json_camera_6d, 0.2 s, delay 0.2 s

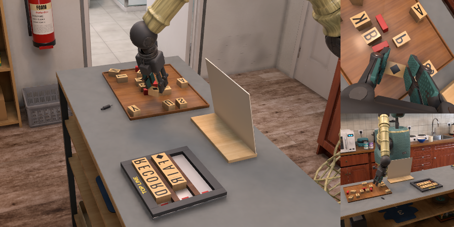R -49 -108 1512, 15 60 79, 89 27 -37, 41. Base. Camera 752, 4 -86 -51
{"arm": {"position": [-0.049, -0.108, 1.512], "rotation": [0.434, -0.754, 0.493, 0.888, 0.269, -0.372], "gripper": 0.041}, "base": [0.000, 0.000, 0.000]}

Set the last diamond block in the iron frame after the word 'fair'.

{"arm": {"position": [-0.032, -0.078, 1.424], "rotation": [0.299, -0.791, 0.534, 0.952, 0.207, -0.225], "gripper": 0.031}, "base": [0.000, 0.000, 0.000]}
